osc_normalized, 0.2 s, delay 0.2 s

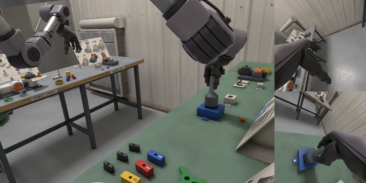R 467 -491 145, -1 -2 -100, 89 46 -2, 28, tips 15 25 124, 22 69 125, 5 69 125, -11 40 66, -27 38 59. L 573 244 293, 0 0 -100, -100 0 0, 96, tips 15 12 123, 26 -105 124, 5 -106 125, -16 -106 122, -40 -102 103. Base. Camera -405 -444 455, 88 30 -36, 29 -95 -8

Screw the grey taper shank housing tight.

[0.001, 0.003, 0.004, 0.006, -0.003, 0.181, 0.41, 0.000, 0.000, 0.000, 0.000, 0.000, 0.000, 0.000, 0.000, 0.000, 0.000, 0.000, 0.000, 0.000, 0.000, 0.000, 0.000, 0.000, 0.000, 0.000, 0.000, 0.000, -1.00, 0.000, 0.000, 0.000, 0.000, 0.000, 0.000, 0.000, 0.000, 0.000, 0.000, 0.000, 0.000, 0.000, 0.000, 0.000, 0.000, 0.000, 0.000]
